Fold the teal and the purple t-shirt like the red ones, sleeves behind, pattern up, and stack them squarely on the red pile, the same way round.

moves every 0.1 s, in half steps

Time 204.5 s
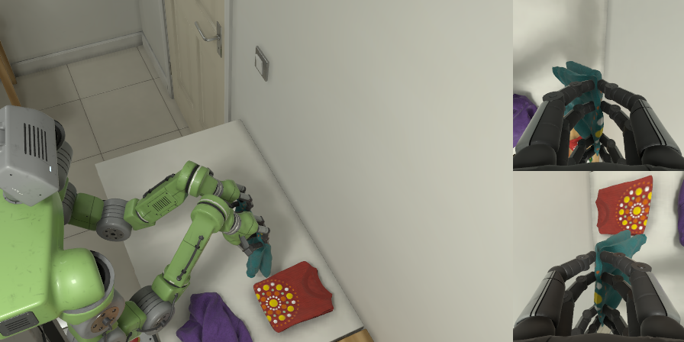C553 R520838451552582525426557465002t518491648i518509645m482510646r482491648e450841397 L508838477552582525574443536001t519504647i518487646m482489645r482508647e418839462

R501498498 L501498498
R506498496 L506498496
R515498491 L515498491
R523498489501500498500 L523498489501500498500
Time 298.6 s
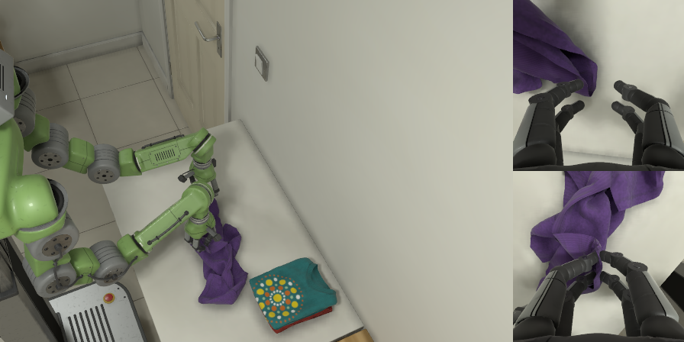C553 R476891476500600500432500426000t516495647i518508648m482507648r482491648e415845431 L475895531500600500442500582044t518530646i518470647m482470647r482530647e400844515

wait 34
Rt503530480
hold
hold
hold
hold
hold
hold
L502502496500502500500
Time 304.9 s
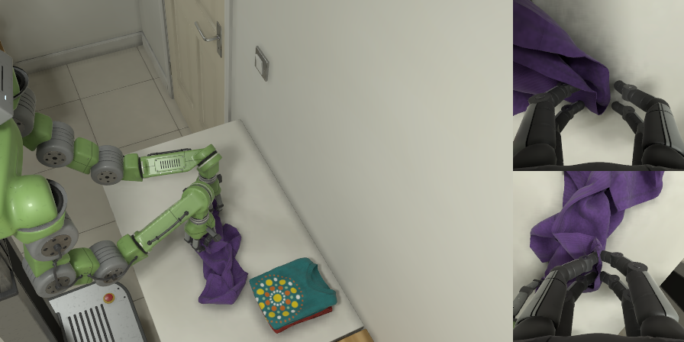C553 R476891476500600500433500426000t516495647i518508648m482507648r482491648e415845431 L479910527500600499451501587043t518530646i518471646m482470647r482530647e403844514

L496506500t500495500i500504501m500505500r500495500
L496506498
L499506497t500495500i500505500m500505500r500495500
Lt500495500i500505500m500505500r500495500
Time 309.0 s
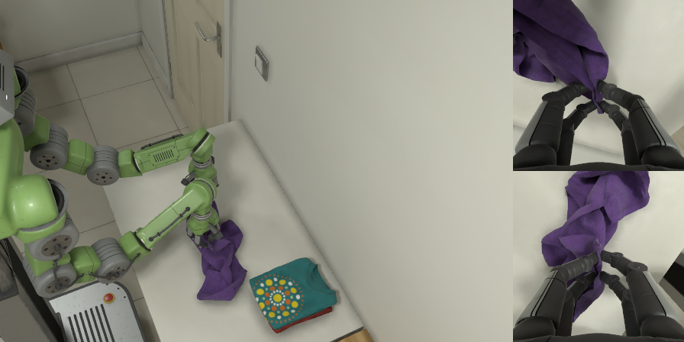C553 R479883476502600501425502434000t516495647i518508648m482507648r482491648e417843432 L475888527502600501423501564000t518503647i518486646m482492648r482508648e399844514

R506474501505506489500 L476462513504472491500
R508474502506506487500e496512498 L476464513505474489500e487502500
R508474502506508487500 L476466513504474486500e470510497
R509472500509508486500 L476466513503474484500e467514496
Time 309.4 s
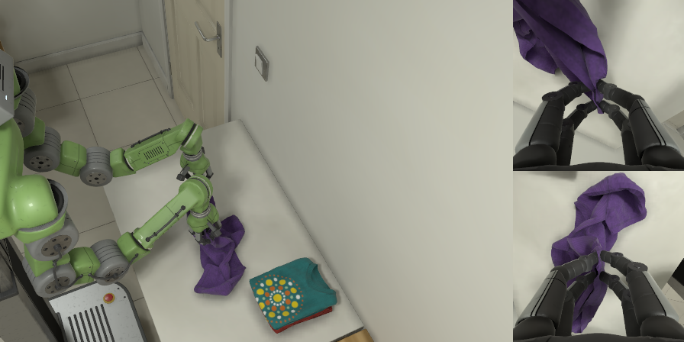C553 R481878476510599505422511438000t516495647i518508648m482507648r482491648e416844431 L471880530510599505412507548000t518503647i518486646m482492648r482508648e393846513

R508472502509506484500e495504496 L478466514504474482500e469516497
R508470502509506484500 L479466512504474482500
R508468502509506484500 L480466510504474482500
R506468501509508484500 L482464511502476481500
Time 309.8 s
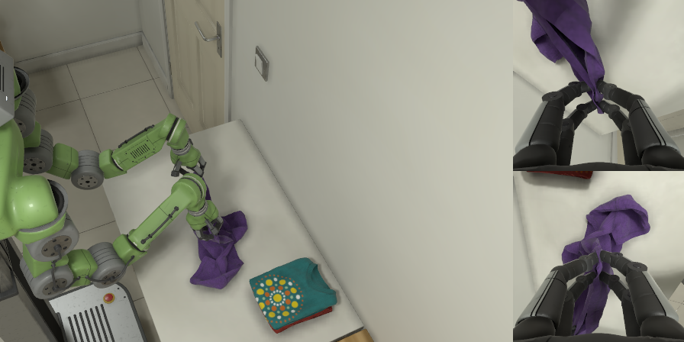C553 R484872477522597511422524443000t517496646i518507648m482506648r482491648e414846430 L467873533522597511407518531000t518502647i518486646m482492648r482508648e386849512

R505466503509508484500 L482462509502476481500
R505464503509506484500 L484458510502476481500
R504462502509506484500 L485454509499478482500
R504458502509506484500 L485452509499478482500
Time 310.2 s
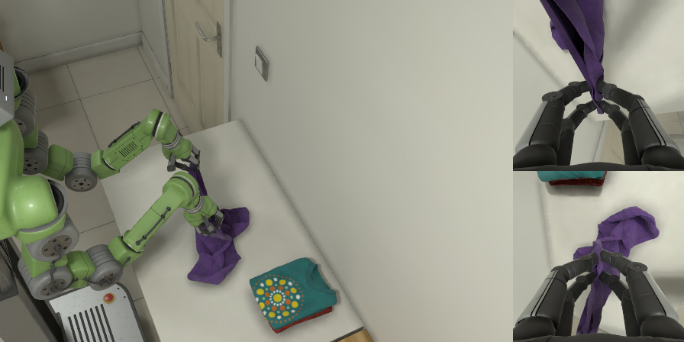C553 R486864477533593516422537449000t517496646i518508648m482506648r482491648e412847429 L464864535534593516406531515000t518502647i518486646m482492648r482508648e382851512

R504454502510508483500 L486452507500478480500
R504450502512508484500 L488450508499478478500
R504446502512508484500 L488448508497478477500
R504444502512506484500 L487444509498478475500
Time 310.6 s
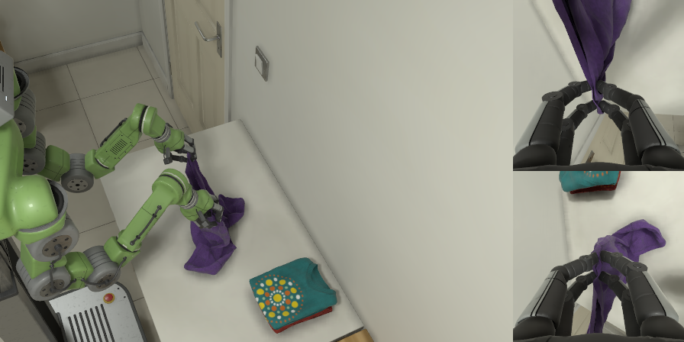C553 R487854478545587522425549457000t517496646i518508648m482506648r482491648e411847428 L462853536545587521411546500000t518502647i518486646m482492648r482508648e379852511

R502442501513506482500 L488444508498480475500
R502440501513506482500 L489442506498482475500
R502440501513506482500 L490442507500484476500
R503438499511504481500 L491440505500486476500
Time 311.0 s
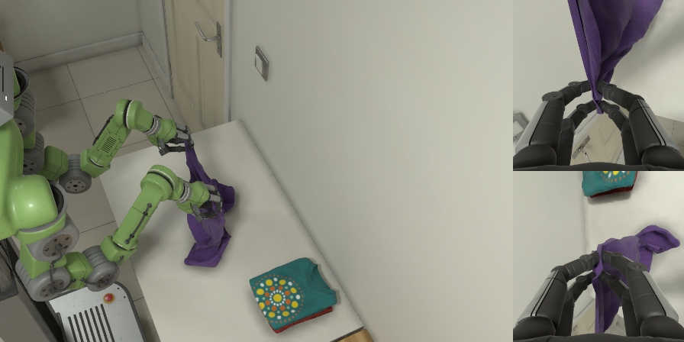C553 R488841479556578527430563465000t519498645i518508648m482506648r482491648e410847428 L460841538557578527422561488000t518502647i518486646m482492648r482507648e378852511

R502438496511502481500 L495440502500488476500
R500438496512502479500 L495438502503490475500
R497440497510502478500t499527482 L497438501503490475500
R498438495510500478500 L497436501503492475500
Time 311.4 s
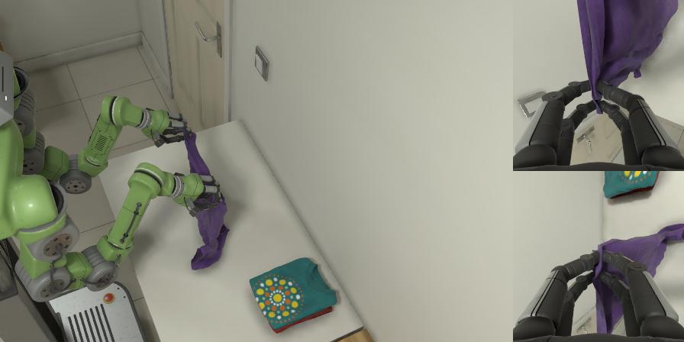C553 R488828479567567532440575471000t519498645i518508648m482506648r482491648e409847428 L460828538567567532435574482000t518502647i518486646m482492648r482507648e378852510

R500434496510500478500 L497436501505494476500r500455466
R500436496509500480500 L497436501505494476500
R499438497509502480500 L497438501504494478500
R499440497509500480500 L496438500504496478500
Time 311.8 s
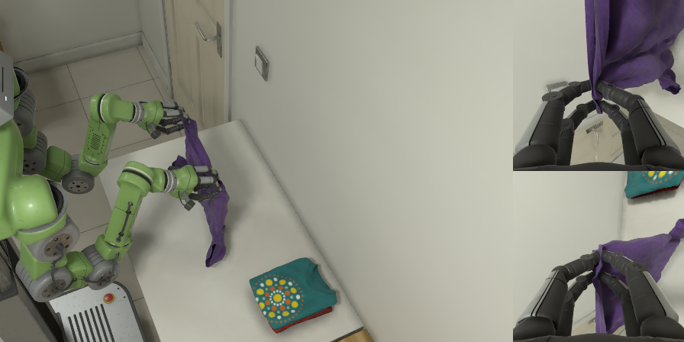C553 R488815479576554537452584477000t519499645i518509649m482506648r482491648e410847429 L460815538576554536449584481000t518502646i518486646m482492648r482507648e381851510

R499444497508500482500 L496442500505496480500
R499448497508500482500 L497448501504498482500
R500452496508502484500i500454465 L499452502506498483500
R500458496506502487500 L499458502505498485500
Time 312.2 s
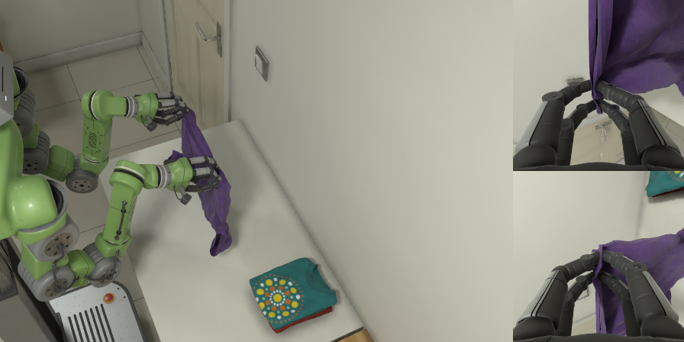C553 R488803479582541540463591482000t519499645i518509649m482506648r482491648e411846431 L460804538582542539462591483000t518502646i518486646m482492648r482507648e384850510

R500464496503502488500 L497462501504498486500e501494498
R499468497503500488500 L497466501505500489500e496492498
R499474497505500489500 L497472501504500491500
R499478497503500493500 L497478501503500493500
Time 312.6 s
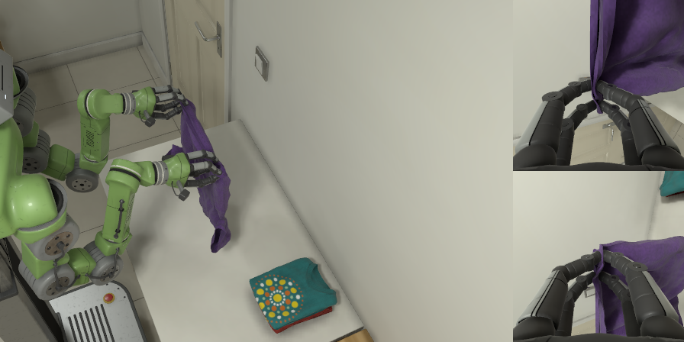C553 R488796479585534541469594486000t519499645i518510649m482506648r482491648e412845432 L460797538585534540469594485000t518502646i518486646m482492648r482507648e385849510

R499484497503502495500 L497484501503500495500
R499490497 L497488501
R501496498501500498500 L499494502501500498500
R501498498
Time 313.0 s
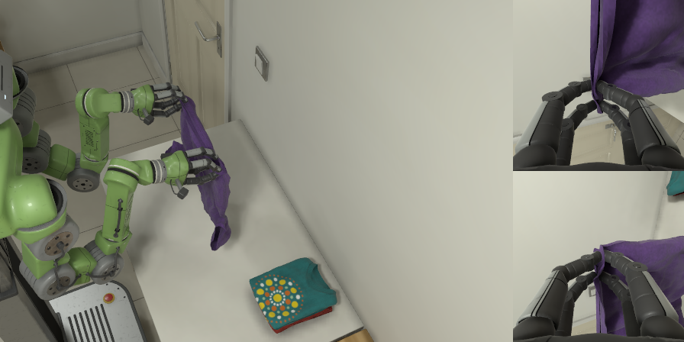C553 R488794479586531541472595487000t519500645i518510649m482506648r482491648e412845432 L460794538586532541472595486000t518502646i518486646m482492648r482507648e385848510

hold
hold
hold
Rt500525483
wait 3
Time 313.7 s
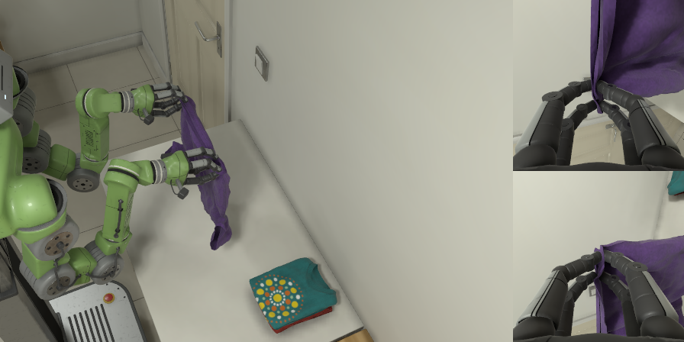C553 R488794479585531542472595487000t519500645i518510649m482506648r482491648e412845432 L460794538586531541472595486000t518502646i518486646m482492648r482507648e385848510

hold
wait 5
R498500499 L498498499
R497500501
R497500501 L499500497
